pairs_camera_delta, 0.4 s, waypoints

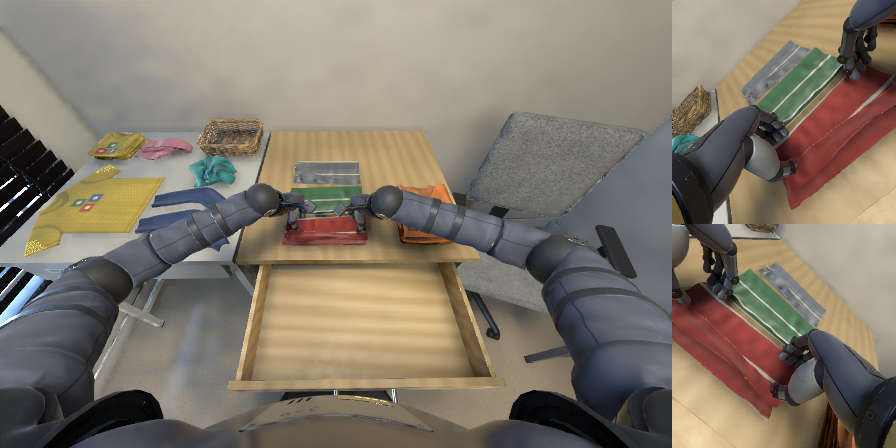R 62 -4 718, -7 62 78, -22 -77 60, 39, tips 14 20 124, 21 74 125, 4 74 125, -13 74 122, -28 75 109. L -114 -9 722, 7 63 78, -19 77 -61, 38, tips 15 -20 124, 21 -74 125, 4 -74 126, -12 -73 122, -27 -75 109. Base. Head 0 52. Camera 1407, 0 -61 -79

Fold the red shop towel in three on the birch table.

R: position x=+1 y=+9 z=+11 grip=-24 thumb thumb_x=+2 thumb_y=+21 thumb_z=-4 index index_x=-1 index_y=-11 index_z=-2 middle middle_x=+0 middle_y=-7 middle_z=-2 ring ring_x=+0 ring_y=-3 ring_z=+0 little little_x=+0 little_y=-3 little_z=+0 | L: position x=-1 y=+9 z=+11 rotation rx=+0.5 ry=+0.0 rz=+0.0 grip=-6 thumb thumb_x=+1 thumb_y=-2 thumb_z=+1 index index_x=+0 index_y=+1 index_z=+0 middle middle_x=+0 middle_y=+3 middle_z=-1 ring ring_x=+0 ring_y=+3 ring_z=+0 little little_x=+0 little_y=+3 little_z=+0 | base forward=+0 left=+0 turn_left=+0.0 | head pan=-0.1 tilt=+0.0
